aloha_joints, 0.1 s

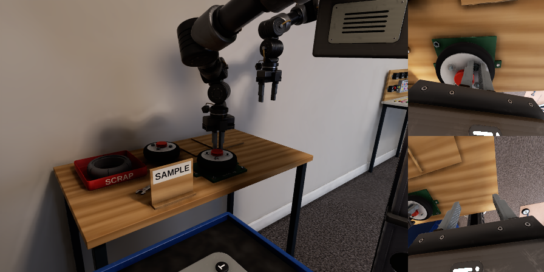R joints 95 44 -116 118 -68 -7 -3, 440 -299 1067, 0 0 -100, -26 -96 0, 70. L joints 67 -3 -101 65 -71 -17 126, 485 4 914, 0 0 -100, -51 -86 0, 13. Torso joints 946. Base. Camera -46 770 1255, 59 -75 -30, -79 -62 1
[1.168, -0.047, -1.770, 1.136, -1.237, -0.290, 2.204, 0.12, 1.652, 0.761, -2.024, 2.053, -1.189, -0.128, -0.050, 0.64, 0.946, 0.000, 0.000, 0.000]

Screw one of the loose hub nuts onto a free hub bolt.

[1.217, -0.061, -1.875, 1.160, -1.174, -0.213, 1.870, 0.09, 1.653, 0.761, -2.024, 2.052, -1.190, -0.126, -0.051, 0.64, 0.945, 0.000, 0.000, 0.000]
